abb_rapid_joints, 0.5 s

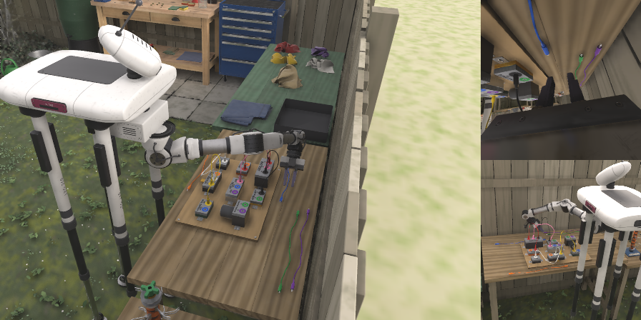R joints -17 98 -120 61 97 -108 158, 724 292 896, 4 -68 -73, 100 6 0, 25. Torso joints 668. Base. Camera 868 -1113 1984, -21 79 -57, 96 29 4
MoveAbsJ [-16.8,97.9,-120.3,60.9,97.2,-108.5,158.3], vmax, fine, tool0;
g_MoveTo 25.5;
Set_torso [667.5];
Set_base [0.0,0.0,0.0];

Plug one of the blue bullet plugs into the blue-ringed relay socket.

MoveAbsJ [-17.9,92.8,-122.3,61.0,97.3,-107.0,164.0], vmax, fine, tool0;
Set_base [0.1,-0.1,0.0];
